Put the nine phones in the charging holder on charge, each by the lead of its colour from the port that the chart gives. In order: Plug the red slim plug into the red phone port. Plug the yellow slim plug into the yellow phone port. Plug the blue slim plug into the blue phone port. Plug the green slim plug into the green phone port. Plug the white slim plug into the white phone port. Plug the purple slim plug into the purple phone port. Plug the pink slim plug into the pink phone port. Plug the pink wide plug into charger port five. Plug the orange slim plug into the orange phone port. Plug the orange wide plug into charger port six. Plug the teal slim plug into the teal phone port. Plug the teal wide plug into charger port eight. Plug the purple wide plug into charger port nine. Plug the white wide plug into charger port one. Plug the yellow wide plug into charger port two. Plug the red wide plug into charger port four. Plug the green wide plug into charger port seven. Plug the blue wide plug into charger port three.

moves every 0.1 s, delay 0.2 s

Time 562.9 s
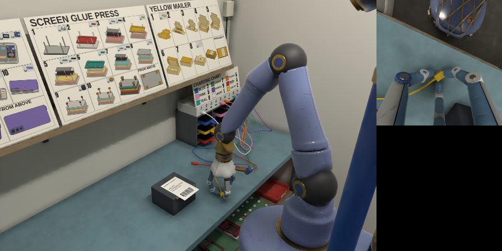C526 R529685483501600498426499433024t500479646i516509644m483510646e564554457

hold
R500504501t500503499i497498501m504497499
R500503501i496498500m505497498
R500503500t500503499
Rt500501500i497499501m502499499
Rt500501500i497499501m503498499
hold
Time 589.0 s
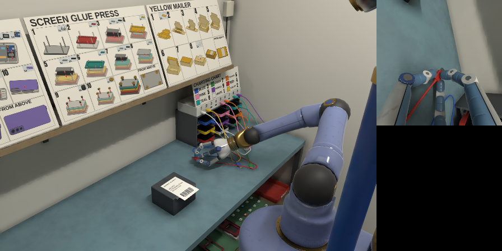C526 R509680537412547510486455588014t500485646i511506644m487510647e623607493

hold
hold
hold
hold
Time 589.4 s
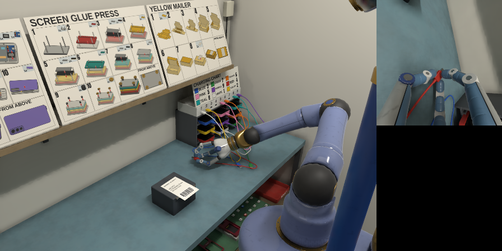C526 R509680537412547510486455588014t500485646i512507645m486510646e623607493

R505490499499501498500
R510479499499503495500
R515467498499506492500
R518459498499508490500
R520456498498508489500t500504498i499499499m504497499
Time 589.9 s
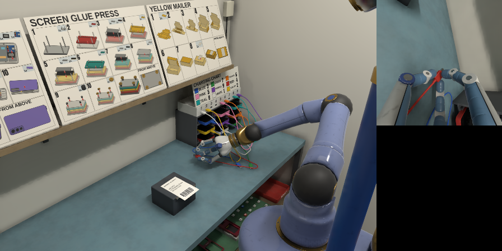C526 R512673537415552512487457589015t500485646i512507645m487510646e622593488

R522456501497509490500t500505497i498499499m505496498
R525459507498510492500t500506497i497498498m506495497
R528463514498510494500t500506497i496498498m506494496
R529468522498510496500t500506497i496498498m507492496
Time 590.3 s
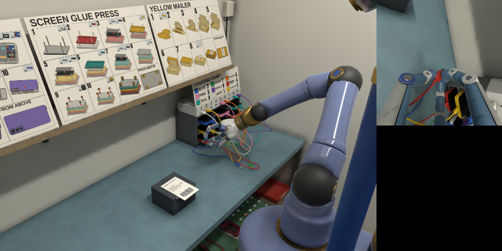C526 R522654537426564522494461592013t500486645i511506644m487511646e614566471

R530472527499511498500t500507497
R532473528500512499500i498499499
R531474529500512499500
R529477532499512499500
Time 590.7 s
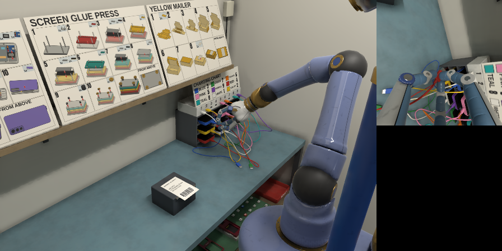C526 R536640547434568532507463593009t500486645i507504642m488511646e608558461

R525483536499512499500
R516495541500512498500
R506506546500511498500
R496515547500510499500
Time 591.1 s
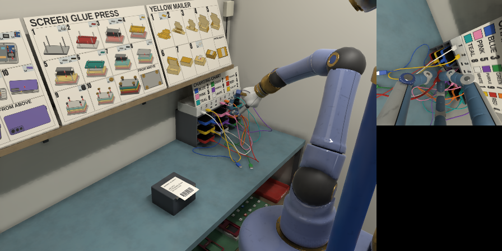C526 R549632562442570542523464591009t500487645i507504642m488511646e605558464

R491519544500508499500
R486517537500506499500
R484512530501505499500t500507496i500499500m507491496
R484508521
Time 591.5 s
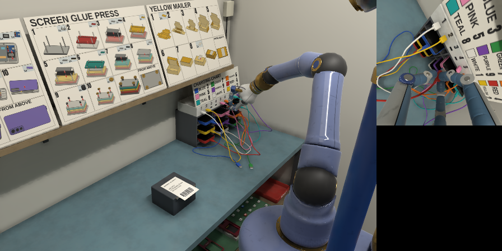C526 R547638582449571548534465588009t500487645i506504642m488511646e598567478

R486505514
R492502507
hold
hold
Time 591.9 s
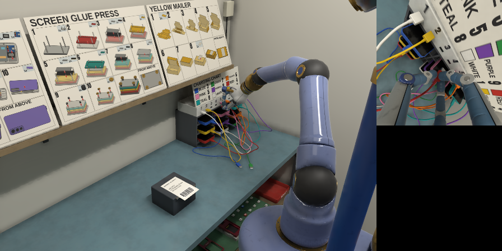C526 R541642591451571550536465586009t500487645i507503642m488511646e593572484

hold
hold
hold
Ri501500501m506490496
hold
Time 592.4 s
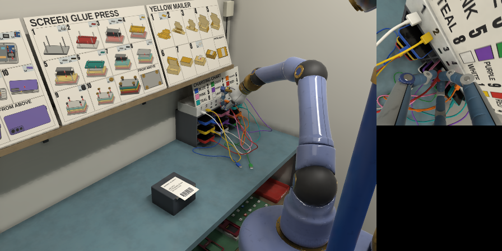C526 R541642591451571550536464586009t500487645i507503642m488511646e593572484

hold
hold
R496502503498505500500
R493503506496510500500
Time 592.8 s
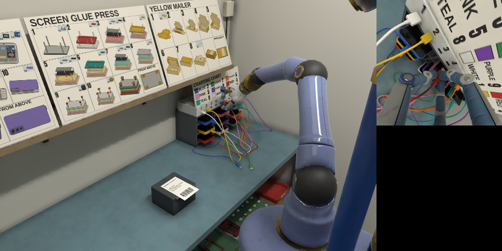C526 R541642591451571550536464586009t500487644i508503643m488511647e593572484

R492502506497507500500
R495500504
R498500502
hold
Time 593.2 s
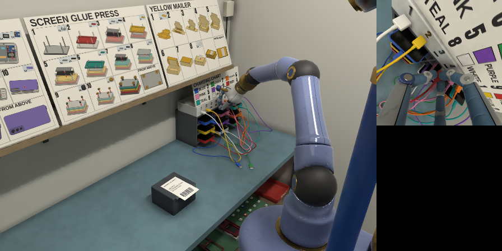C526 R538643593455573551544468584010t500487644i508503643m488511647e587572485

hold
Ri499500499
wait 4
R499499500501501499500
R498498500
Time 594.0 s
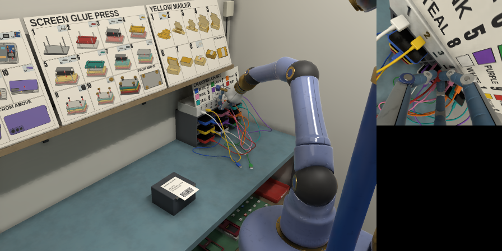C526 R538643593455573552544468584009t500487644i507503642m488511647e587572485

R498499501500501499500
R498500502
R497500502
R498500502i501500501m507489495
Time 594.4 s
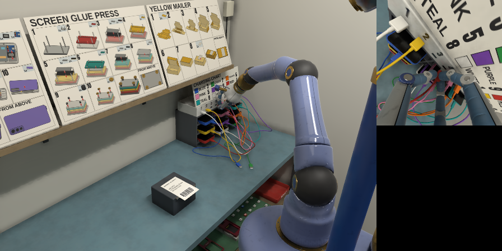C526 R538642594457573553545466583009t500487644i507503642m488511647e585572485

R498500502
R498500502i499500500m507490495
hold
hold
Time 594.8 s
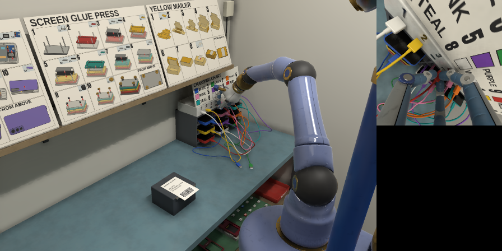C526 R537642594457573553545467583010t500486645i508504643m487509647e585573486

Rm508492495
hold
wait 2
Ri500499499m508493495
hold
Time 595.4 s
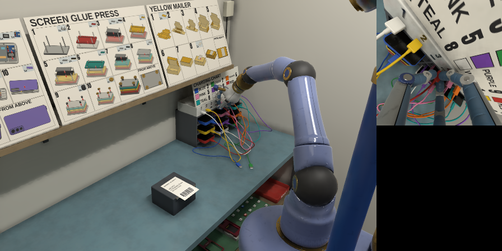C526 R537642594457573553545467583010t500486645i507504642m487509647e585573486

hold
R500500500i499500500
R500500499
R500500499
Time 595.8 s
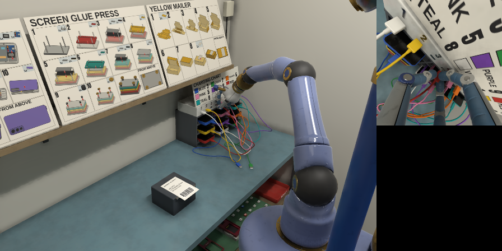C526 R537642594457573553545466583009t500486645i507503642m487510646e585573485

R500499499
hold
R499500500
R499500501
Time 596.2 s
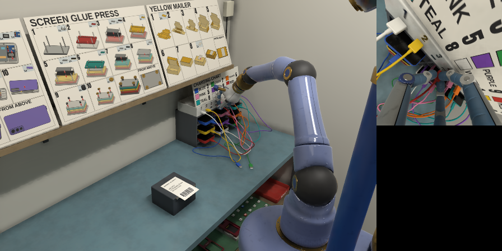C526 R537642594457573553545466583009t500486644i507503642m488511646e585572485

R498500501
R498501501
R498501502
Rt500508497i500499500m508493496
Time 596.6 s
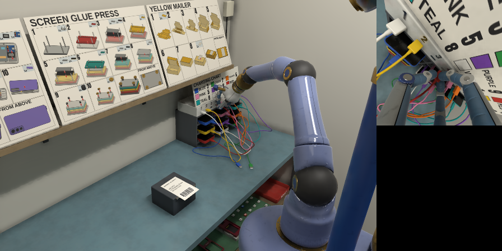C526 R536642594457573553545466583009t500486644i506503642m488510646e585572485

hold
hold
hold
hold
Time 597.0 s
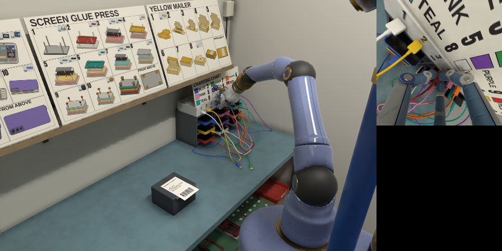C526 R536642594457573553545467583009t500486645i506503642m488510646e584573485

hold
R499501501503499502500t500512493i496496497m513491492
R499501501505498504500t500513493i495495496m515490492
R499501501505498505500i495494496
R498502501505498505500
R497501501505498504500i495496497m513488492
